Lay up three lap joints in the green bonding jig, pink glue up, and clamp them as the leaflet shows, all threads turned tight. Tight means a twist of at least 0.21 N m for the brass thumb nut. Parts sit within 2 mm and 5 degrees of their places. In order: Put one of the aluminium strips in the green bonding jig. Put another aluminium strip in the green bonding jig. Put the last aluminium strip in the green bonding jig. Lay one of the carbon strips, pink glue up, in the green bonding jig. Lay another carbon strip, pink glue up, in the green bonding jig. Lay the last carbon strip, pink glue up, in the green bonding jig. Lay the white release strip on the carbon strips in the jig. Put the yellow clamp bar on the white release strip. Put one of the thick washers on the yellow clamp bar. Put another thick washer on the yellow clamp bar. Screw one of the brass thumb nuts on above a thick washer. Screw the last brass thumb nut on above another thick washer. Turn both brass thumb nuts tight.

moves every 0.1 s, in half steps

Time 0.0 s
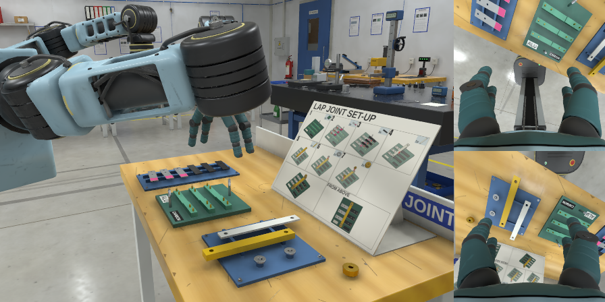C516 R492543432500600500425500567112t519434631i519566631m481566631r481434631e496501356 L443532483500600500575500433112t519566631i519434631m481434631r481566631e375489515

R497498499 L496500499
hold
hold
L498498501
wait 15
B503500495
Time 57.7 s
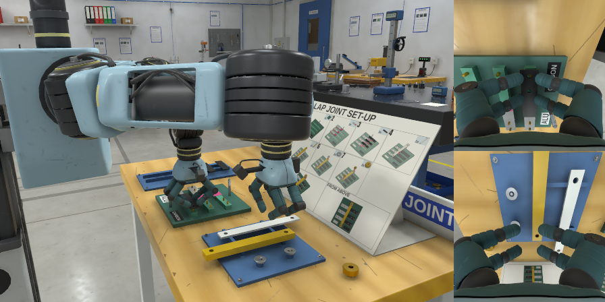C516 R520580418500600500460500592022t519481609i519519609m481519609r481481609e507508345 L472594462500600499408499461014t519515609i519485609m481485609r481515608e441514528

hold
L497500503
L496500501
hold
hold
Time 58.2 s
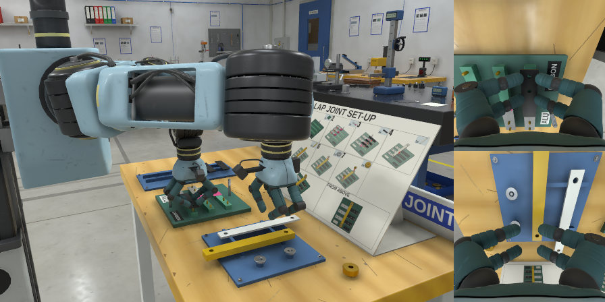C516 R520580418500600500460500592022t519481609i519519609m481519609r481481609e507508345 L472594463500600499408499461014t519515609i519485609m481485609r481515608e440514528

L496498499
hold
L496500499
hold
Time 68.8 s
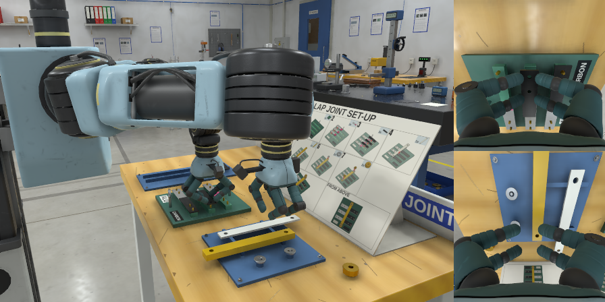C516 R520580418500600500460500592022t519481609i519519609m481519609r481481609e507508345 L483594468500600500408500461014t519515609i519485609m481485609r481515609e441514527

L495498497503500501500
L495500497
L497502499
L498504501
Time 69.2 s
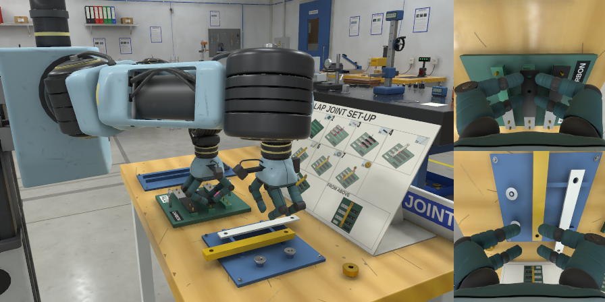C516 R520580418500600500460500592022t519481609i519519609m481519609r481481609e507508345 L482594467499600501408500461014t519515609i519485609m481485609r481515609e442514527

L498504501
L498506501
L497508499
L497510499
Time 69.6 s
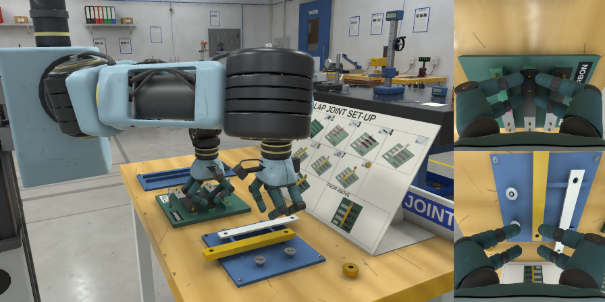C516 R520580418500600500460500592022t519481609i519519609m481519609r481481609e507508345 L483595467499600501408500461014t519515609i519485609m481485609r481515609e442515527

L496510501
L496508501
hold
hold
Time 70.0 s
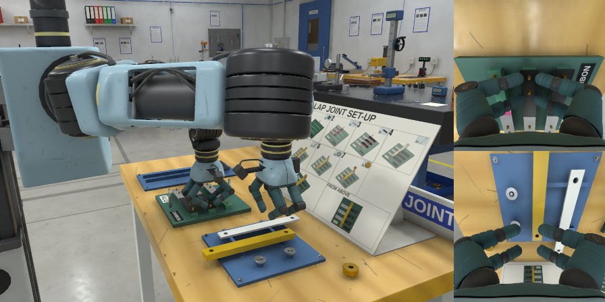C516 R520580418500600500460500592022t519481609i519519609m481519609r481481609e507508345 L482596467499600501408500461014t519515609i519485609m481485609r481515609e442516526

hold
Lt500497498i500505497m500505497r500496498
Lt500499499i500502499m500502499r500499499
Lt500501500i500499500m500499500r500501500
Lt500503500i500497500m500497500r500503500
hold
L498500501m500497500
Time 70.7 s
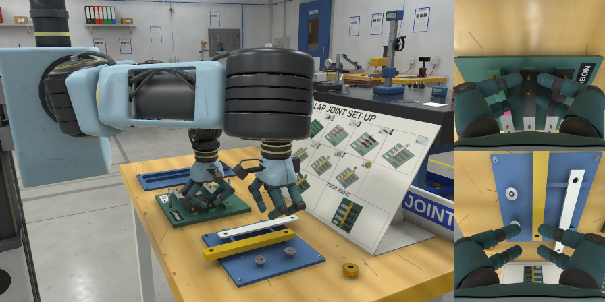C516 R520580418500600500460500592022t519481609i519519609m481519609r481481609e507508345 L482596467499600501408500461019t519518609i519482609m481483609r481518609e442516526

L498498501t500504500i500495500m500495500r500505500
L498484501t500504500r500504500
L498466507499496498500
L500450534499472498500
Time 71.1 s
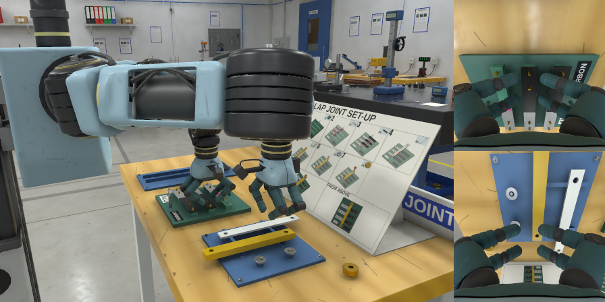C516 R520580418500600500460500592022t519481609i519519609m481519609r481481609e507508345 L482593468500600501408500460027t519522609i519478609m481478609r481522609e441515527

L503444568500442500500
L504458606500408500500
L504478633500386500500
L505494641500372500500e428492552
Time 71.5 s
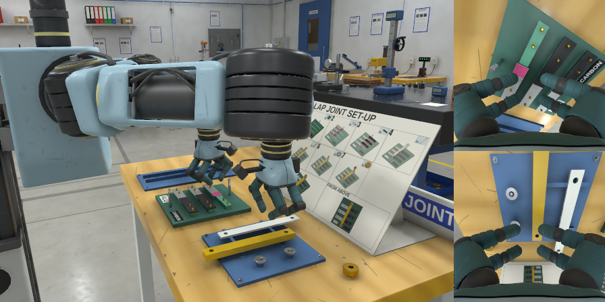C516 R520580418500600500460500592022t519481609i519519609m481519609r481481609e507508345 L484587487500600500444500417028t519522609i519478609m481478609r481522609e432511536

L504498639500368500500
L504500631503366501500
L504500627503366501500
L506500624502366499500
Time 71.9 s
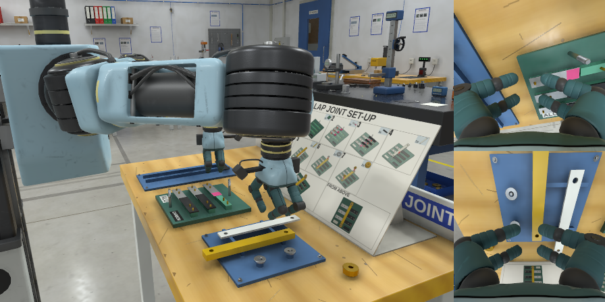C516 R520580418500600500460500592022t519481609i519519609m481519609r481481609e507507345 L485587507499600499513500401028t519522609i519478609m481478609r481522609e421511543

L506500624502366499500
L504500627502366499500e471500513
L505498628502366499500e478500509
L505498635502366499500e487502506
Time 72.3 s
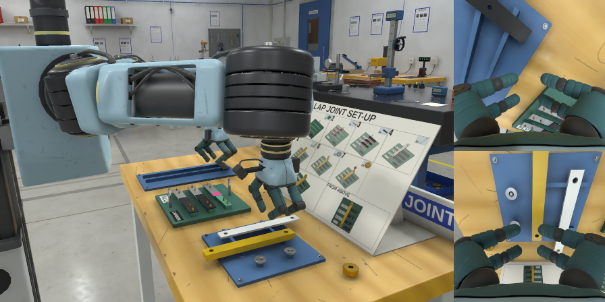C516 R520580418500600500460500592022t519481609i519519609m481519609r481481609e507508345 L487587533500600499588500452028t519522609i519478609m481478609r481522609e414511546

L506500639503368501500e498504501
L506510639503378501500
L505520628504394501500
L504536591504428499500
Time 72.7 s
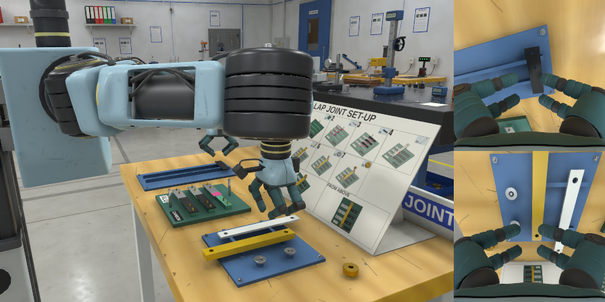C516 R520580418500600500460500592022t519481609i519519609m481519609r481481609e507508345 L488588555499600499599501516028t519522609i519478609m481478609r481522609e414513546

L502546547504460499500
L501540516
L501524502
hold
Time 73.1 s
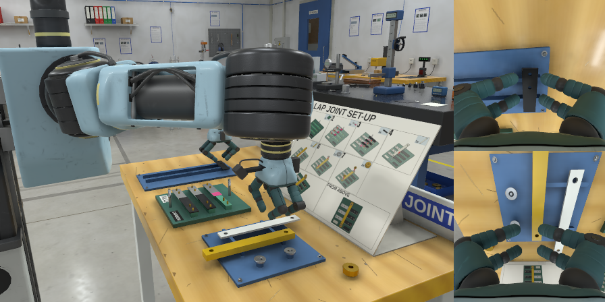C516 R520580418500600500460500592022t519481609i519519609m481519609r481481609e507508345 L488595561500600500594500533028t519522609i519478609m481478609r481522609e417516544

hold
hold
L497500499
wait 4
L499498496
hold
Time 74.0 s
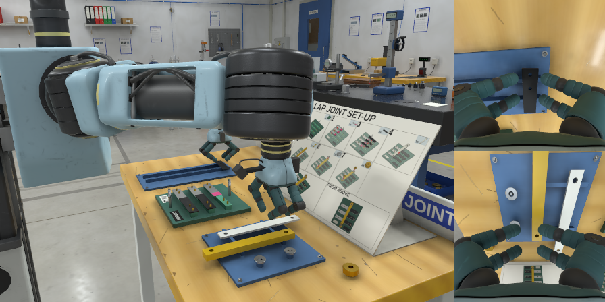C516 R520580418500600500460500592022t519481609i519519609m481519609r481481609e507508345 L488596561500600500595500532028t519522609i519478609m481478609r481522609e417516544

L499498496
hold
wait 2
L499504498
L500508500500498500500
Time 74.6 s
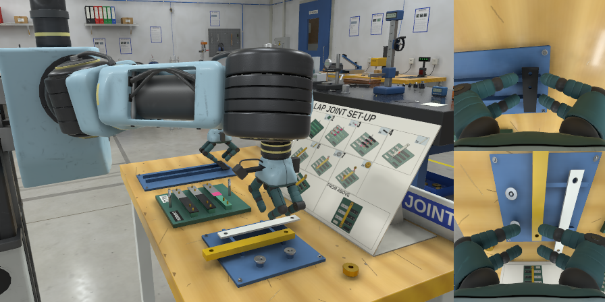C516 R520580418500600500460500592022t519481609i519519609m481519609r481481609e507508345 L488596561500600500595500532028t519522609i519478609m481478609r481522609e417516544

L500514500
L500514500t500494500i500506500m500506500r500494500
L499510498t500496500i500503500m500503500r500497500
L497506499t500498499i500504498m500504498r500496498
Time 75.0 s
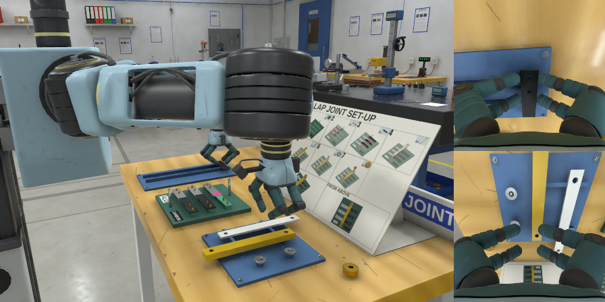C516 R520580418500600500460500592022t519481609i519519609m481519609r481481609e507508345 L489598561500600500594500533023t519519609i519480609m481480609r481519609e418518544

Lt500495500i500505500m500505500r500495500
L497502499
Li500504501m500504501r500496501
Lt500500499i500501500m500501500r500499500
